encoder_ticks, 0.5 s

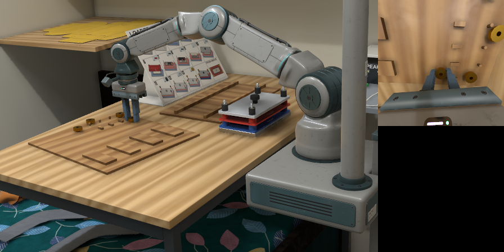R joints 12 63 27 52 -26 70 -79, 745 -15 863, -1 -1 -100, 100 -1 -1, 27. Torso joints 481. Base. Camera -539 1342 1461, 58 -75 -33, -80 -59 -7
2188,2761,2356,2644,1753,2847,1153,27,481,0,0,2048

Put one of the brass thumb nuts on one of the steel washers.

2230,2675,2374,2767,1755,2822,1116,1,481,0,0,2048
